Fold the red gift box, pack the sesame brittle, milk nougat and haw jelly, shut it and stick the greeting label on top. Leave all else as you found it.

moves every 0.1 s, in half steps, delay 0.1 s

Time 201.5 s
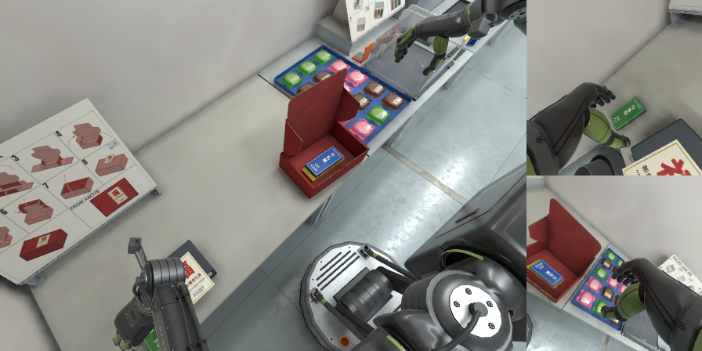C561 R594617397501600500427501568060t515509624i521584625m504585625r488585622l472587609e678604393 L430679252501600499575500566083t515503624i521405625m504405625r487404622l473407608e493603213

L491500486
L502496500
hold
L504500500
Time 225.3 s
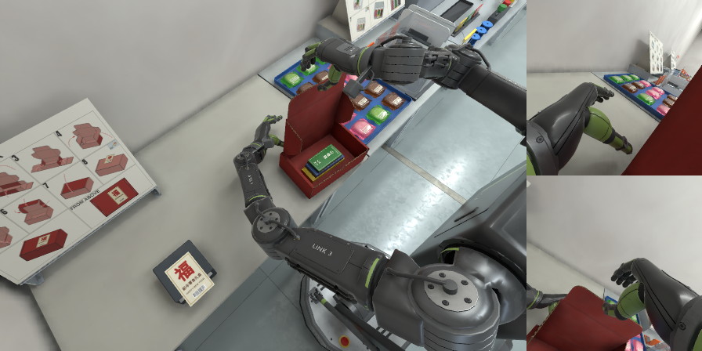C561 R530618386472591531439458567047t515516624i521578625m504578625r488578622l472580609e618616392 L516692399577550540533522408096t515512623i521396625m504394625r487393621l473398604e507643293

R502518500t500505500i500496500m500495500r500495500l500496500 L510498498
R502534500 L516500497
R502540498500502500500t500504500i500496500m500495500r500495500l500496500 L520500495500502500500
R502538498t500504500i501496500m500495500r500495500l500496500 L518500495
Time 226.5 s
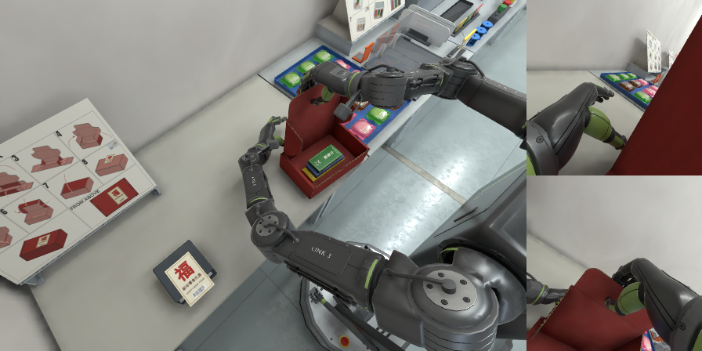C561 R530634386472591531440458568020t516528624i521564625m504561625r488562622l472565610e622624391 L520692399577550539532522408096t515511623i521396625m504394625r487393621l473398604e506644292

Rt500504500i500496500m500495500r500495500l501494500 L502496498t501502499
Rt500504500i500496500m500495500r500495500l500494500
Rt500504500i500496500m500495500r500495500l500494500
R504498496502500502500t500504500i500496500m500495500r500495500l500495500
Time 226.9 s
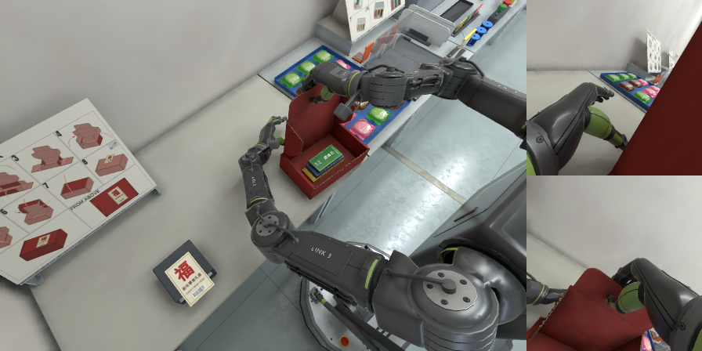C561 R530634386472591531440458568009t515533624i521559625m504555625r488555622l472557610e622624391 L520692399577550539532522408096t515512623i521396625m504394625r487393621l473398603e506645292

R515502483506500504500t500505500i500496500
R525506469510500508500t500500501i500495500 Lt501502499
R525508471515500515500t500499500i500495500
R517512481523502521500i500495500e518520499
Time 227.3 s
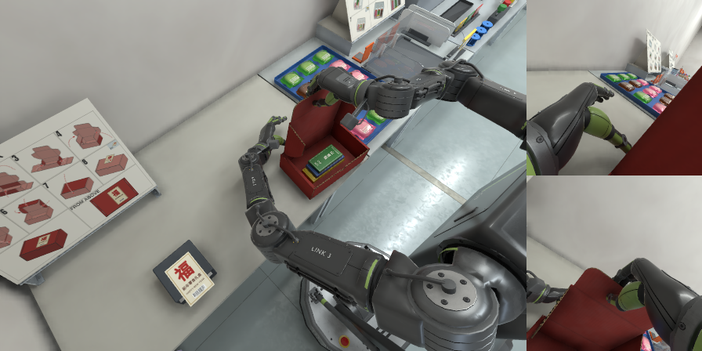C561 R533634383468587536442451565003t515535625i521554625m504551626r488552622l472554610e623626391 L520692399577550539532522408096t515512622i521396625m504394625r487393621l473398603e506645292

R511512486525502523500t501511497i500498499m500497499r500496500l500498499 Lt501503498l499498499
R511514486525500523500t502520494i499494497m500495498 Lt500504498
R511520486527500523500t503525491i499491495m500494497
R511524486527500525500r501495497l501498499
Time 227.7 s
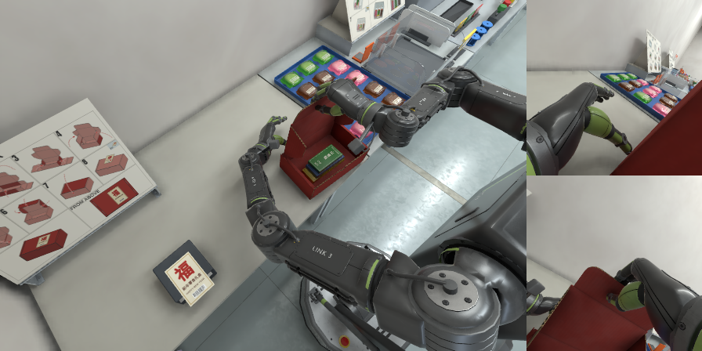C561 R535636380454572552452431554000t515536624i521552625m504550626r487550623l472554610e627631390 L520692399577550539532522408096t515512622i521396625m504394625r487393621l472396602e506644292

R511530488527500523500m501494496r501494497l501497499
R511536488525502523500t503520492m501493496e513532489
R508542490525502525500t502519493e511532486 Lt501505498
R506546494525502523500t502517493i499490496m501491495r502492496e509534484
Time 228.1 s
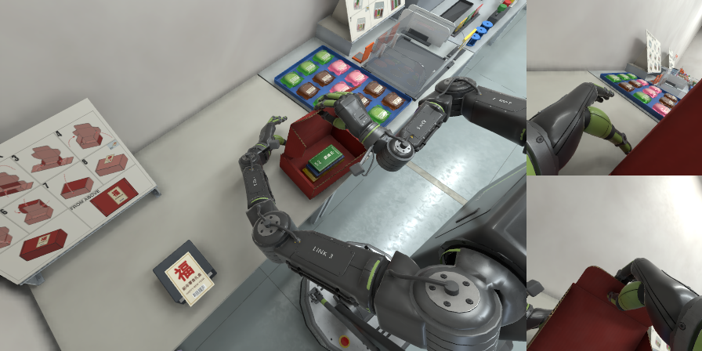C561 R537639377443551565466414538000t515540623i521553625m504552626r487551623l472555610e630637388 L520692399577550539532522408096t514512622i521396625m504394625r487393621l472396602e507644292

R502552498525502523500e507534482
R500552502525500523500e501532480
R500550502525500523500t502518493i499493497r501493497e497530480 Lt501505498
R500546502523500521500e491528480
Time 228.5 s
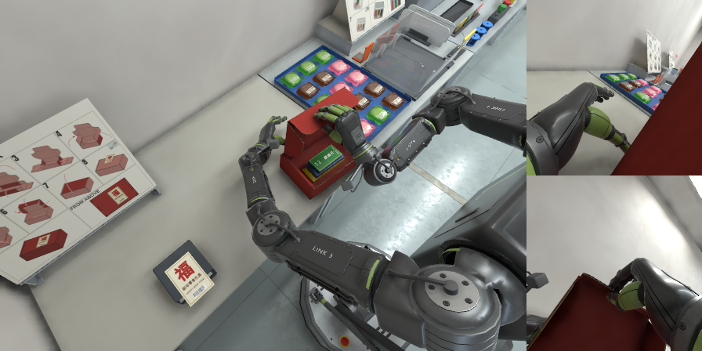C561 R537646377436525573483403518000t515538624i521551624m505552625r487550622l473552609e631643385 L520692399577550539532522408096t515513622i521396625m504394625r487393621l472396602e507644292

R498536502511500513500
Rt503520492i499491497m500491497r501494497
R500520502 Lt502505498
hold
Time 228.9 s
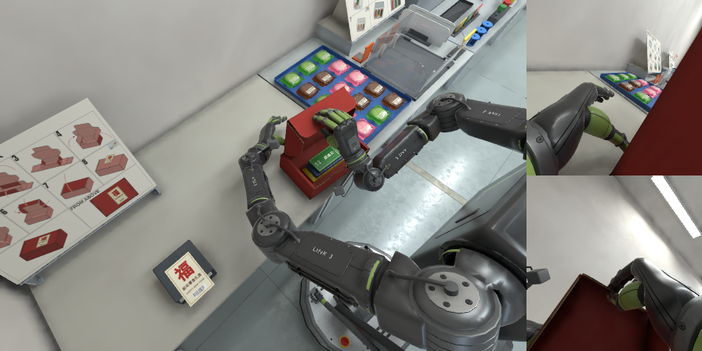C561 R537649377435511575492401508000t515539624i521554625m504555627r486554623l473552609e630646383 L520692399577550539532522408096t515512622i521396625m504394625r487393621l472396602e506645292

hold
R502498500500500500500
hold
R500502500
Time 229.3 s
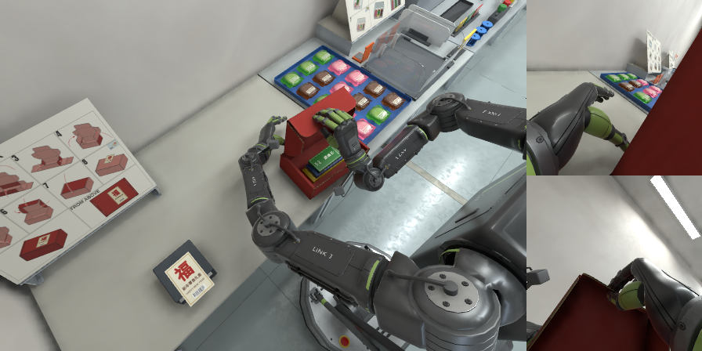C561 R537648377434510575493400506000t515540624i520553625m504554627r486553623l473552609e630646383 L520692399577550539532522408096t515513622i521396625m504394625r487393621l472396602e506645292

hold
R502498498500500500500
hold
hold
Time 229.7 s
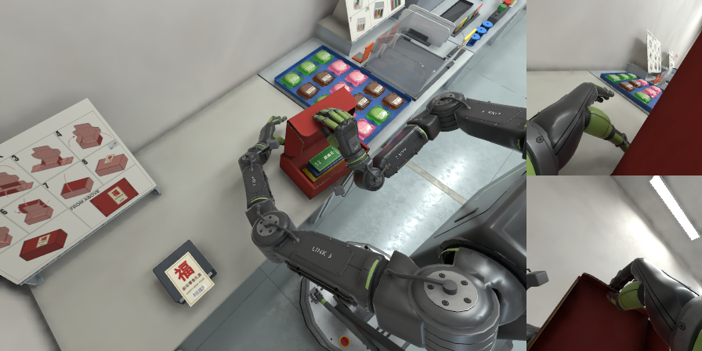C561 R537648377434509575493400506000t515539624i520553625m504553627r486553623l473552609e630646383 L520692399577550539532522408096t515513622i521396625m504394625r487393621l472396602e506645292

hold
R502498498500500500500t502519492i500491495r502494498
Lt501504498
hold
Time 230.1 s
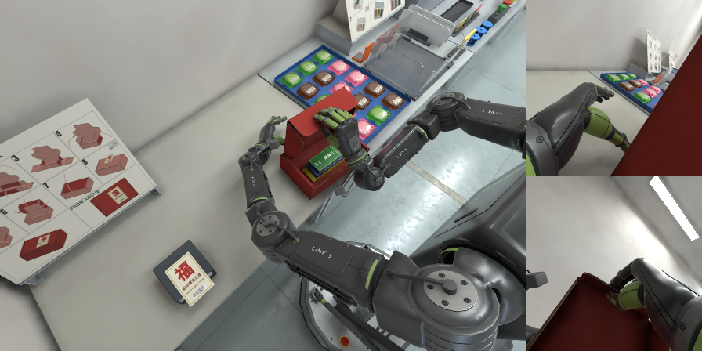C561 R537647377434509575493400505000t515540623i521553625m504553627r487552623l473552609e630646383 L520692399577550539532522408096t515513622i521396625m504394625r487393621l472396602e506645292

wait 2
Rt501510496i499495498m500495497r500497499
Rt500501500i500499500m500499500r500499500
Rt500498500i500502500m500502500r500502500l500502500 Lt500504498
Rt500496500i500504500m500504500r500504500l500504500
Rt500491500i500509500m501510500r500512499l500513500
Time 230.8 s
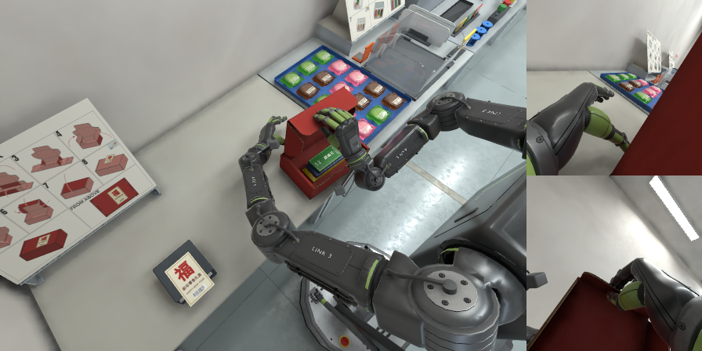C561 R537647377434509575493400506001t515538624i521555625m504555627r487554624l473552609e630646383 L520692399577550539532522408096t515513622i521396625m504394625r487393621l472396602e506645292

Rt500479501i500523500m501522499r501523498l499520501 Lt500504499
Rt500469501i500534499m501538496r502537495l500525502
Rt500474500i499536497m500529496r501528497l498529498
Ri500515499m499514498r500514499l499524495
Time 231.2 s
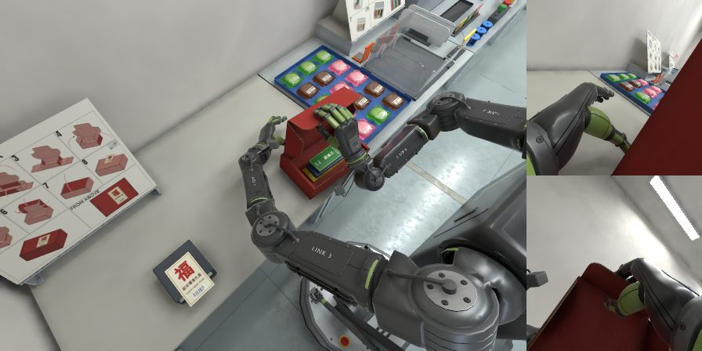C561 R537648377434509575493400506045t515519625i521578625m505579626r487579622l472574610e630646383 L520692399577550539532522408096t515514622i521396625m504394625r487393621l472396602e506645292

Ri500500501m499500501r500501501l501515495
Rl503508496
Ri500496501m500498501l502502499
Rl500497502 Lt501501499
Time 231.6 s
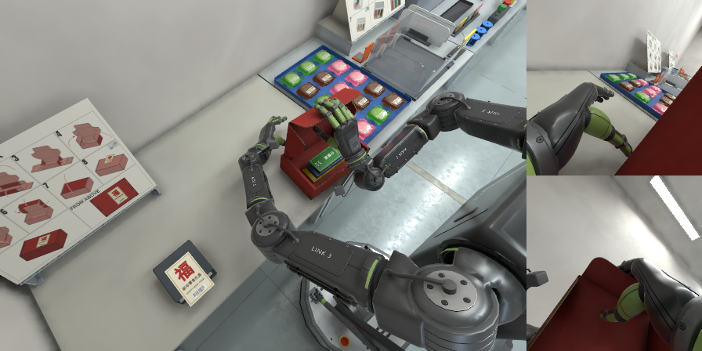C561 R537648377434509575493400506074t515503624i521592625m504592625r488592621l472599605e630646383 L520692399577550539532522408096t515515621i521396625m504394625r487393621l472396602e506644292

hold
Rl499496502
Rl500495502 Lt500502499
Rl500495502
